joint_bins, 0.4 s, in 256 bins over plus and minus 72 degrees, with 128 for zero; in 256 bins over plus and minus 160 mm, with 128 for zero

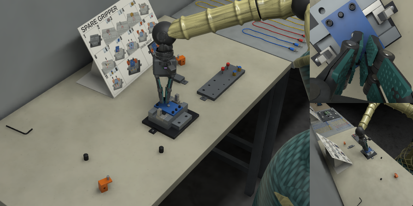R joints 120 46 44 92 -51 -71 -106, 763 -311 87, -19 21 -96, 73 68 1, 8. Torso joints 612. Base. Camera -110 747 1164, 51 -59 -63, -75 -66 0

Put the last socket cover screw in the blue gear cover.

139 130 115 138 128 157 205 1 128 128 128 128
